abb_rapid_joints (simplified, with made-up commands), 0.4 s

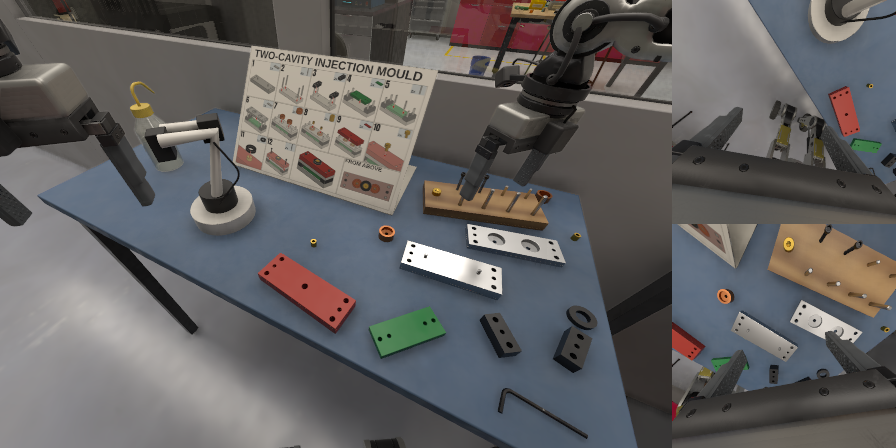R joints 123 56 -120 99 -69 84 18, 445 -285 998, -2 6 -100, 33 -94 -6, 110. L joints 120 62 -95 118 -67 103 -111, 350 250 1071, 0 0 -100, 20 -98 0, 110. Torso joints 378. Base. Camera 121 -5 1253, 70 -5 -71, -6 -100 0
T_ROB_R: MoveAbsJ [123.0,55.5,-120.1,98.6,-69.1,84.2,17.9], v10, fine, tool0;
T_ROB_R: g_MoveTo 110.0;
T_ROB_L: MoveAbsJ [120.4,62.2,-94.8,118.0,-66.8,102.8,-110.9], v10, fine, tool0;
T_ROB_L: g_MoveTo 110.0;
Set_torso [377.6];
Set_base [0.0,0.0,0.0];

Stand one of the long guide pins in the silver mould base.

T_ROB_R: MoveAbsJ [126.8,53.9,-123.9,98.7,-69.8,84.1,22.7], v40, fine, tool0;
T_ROB_L: MoveAbsJ [120.5,62.2,-94.8,118.0,-66.7,102.8,-110.9], v10, fine, tool0;
Set_base [-0.1,0.0,0.0];
